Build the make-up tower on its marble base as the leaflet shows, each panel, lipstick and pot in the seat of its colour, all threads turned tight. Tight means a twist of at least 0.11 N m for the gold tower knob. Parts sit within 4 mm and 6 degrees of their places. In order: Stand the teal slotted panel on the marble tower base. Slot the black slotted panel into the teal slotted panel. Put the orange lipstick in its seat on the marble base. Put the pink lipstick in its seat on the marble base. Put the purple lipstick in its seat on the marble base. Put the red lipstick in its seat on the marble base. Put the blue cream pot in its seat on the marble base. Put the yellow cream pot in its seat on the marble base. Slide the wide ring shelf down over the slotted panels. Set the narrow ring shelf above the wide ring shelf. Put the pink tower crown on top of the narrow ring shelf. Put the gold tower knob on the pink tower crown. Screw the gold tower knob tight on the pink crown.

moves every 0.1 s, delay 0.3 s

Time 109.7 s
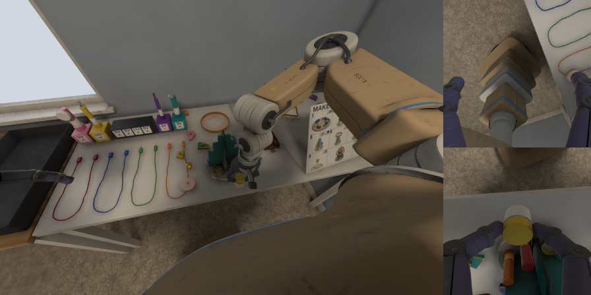C552 R514625311497600503400497495031t500476646i500524646e558533337 L414569265500600500520500598126t500575646i500426647e387486218 E471552

R468502531512527496500e458497480
R482508536512521497500e472506486 Le501501501
R497512532508512498500
R506512523504505500500
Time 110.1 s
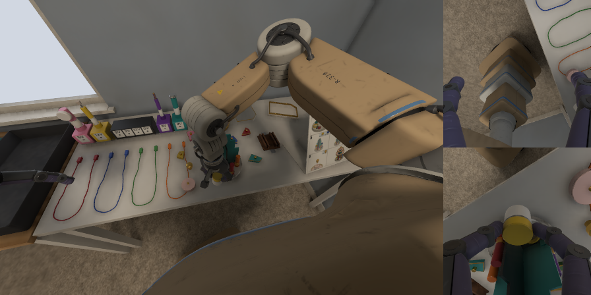C552 R493624315507599510408502540031t500476646i500524646e530527330 L414569265500600500520500598126t500575646i500426647e387486219 E471552

R508509511
hold
R502499500501499500500
hold
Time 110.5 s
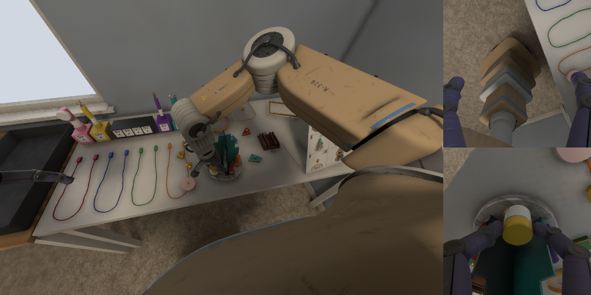C552 R491629327512598518416500554031t500476646i500524646e524530327 L414569265500600500520500598126t500575646i500426647e387486218 E471552

hold
R504500503
R507502506501500499500
R507502507
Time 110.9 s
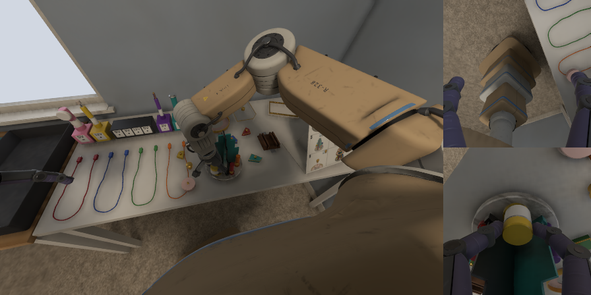C552 R492630327512598519415500553031t500476646i500524646e524530327 L414569265500600500520500598126t500575646i500426647e387487218 E471552

R505502505501500499500
R504503502
R502504500
R501504499
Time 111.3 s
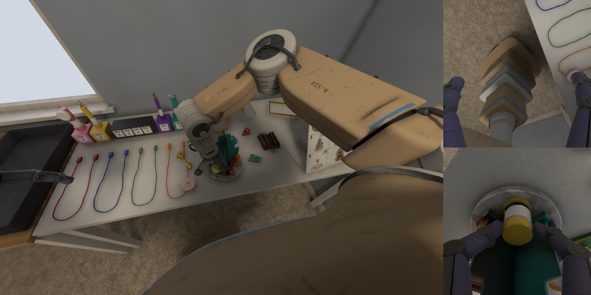C552 R493631329513597520415500553031t500476646i500524646e525531328 L414569265500600500520500598126t500575646i500426647e387487218 E471552

R501504499
R501504499
R501504499
R501504499
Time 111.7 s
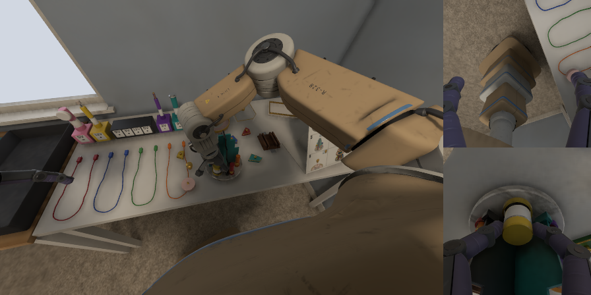C552 R494633330513597520415501553031t500476646i500524646e525532328 L414569265500600500520500598126t500575646i500426647e387486218 E471552

R501504499
hold
hold
R501499500
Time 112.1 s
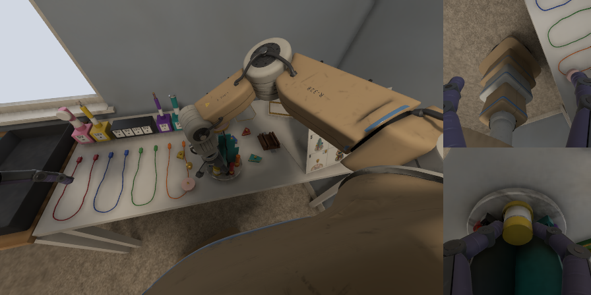C552 R494635330513597520415501553031t500476646i500524646e524534328 L414569265500600500520500598126t500575646i500426647e387487218 E471552

hold
Rt500510497i500485496
Rt500503499i500495499
Rt500499500i500501500
Rt500497500i500503500
Rt500495500i500505500
Rt500494500i500505500
hold
Rt500498500
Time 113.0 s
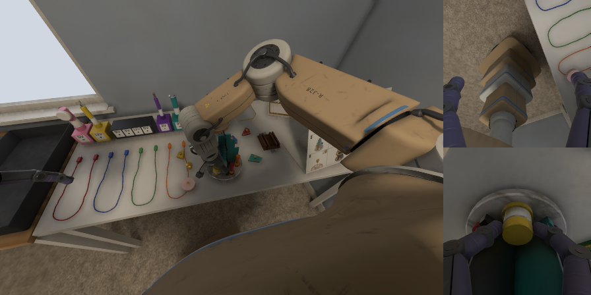C552 R494636330513597520415501553035t500474646i500526647e524535328 L414569265500600500520500598126t500575646i500426647e387487218 E471552

R501498498
R500492497
R498484495
R496475492
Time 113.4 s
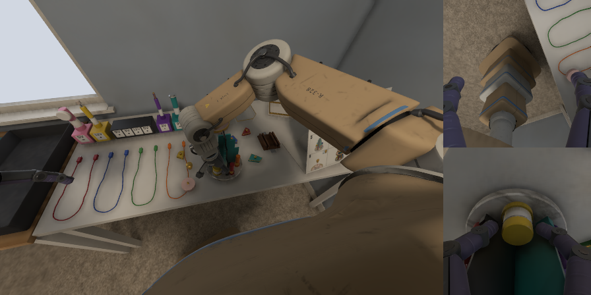C552 R494636330513597520415501553046t500469646i500531647e524535328 L414569265500600500520500598126t500575646i500426647e387487218 E471552

R496469491e497478497
R496471492e494475494
R497477494e495477494
R499487496e497486496
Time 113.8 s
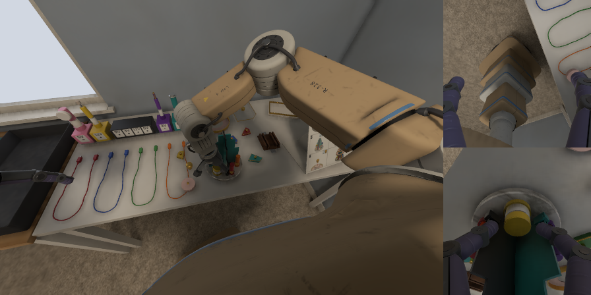C552 R492629328513597520415500553046t500469646i500531647e524531327 L414569265500600500520500598126t500575646i500426647e387487218 E471552

R501495498
hold
hold
hold
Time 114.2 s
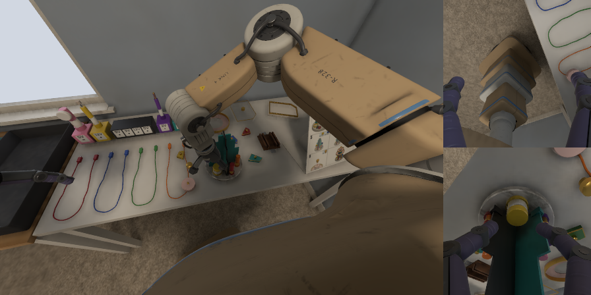C552 R491621326513597520415500553046t500469646i500531647e523522326 L414569265500600500520500598126t500575646i500426647e387487218 E471552

hold
R503499499
hold
R502499500
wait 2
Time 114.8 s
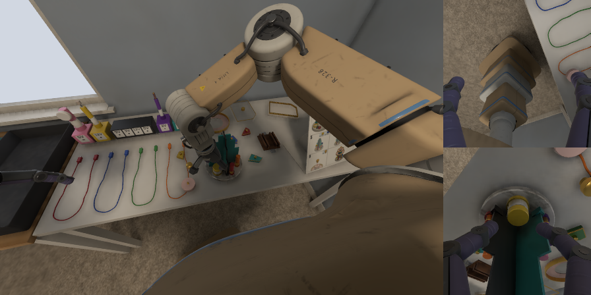C552 R492621326513597520415501553046t500469646i500531647e523522326 L414569265500600500520500598126t500575646i500426647e387487218 E471552

R492493499499500501500
R482488499498500501500
R474484502497500502500
R470483506497500502500
R470483512496500503500
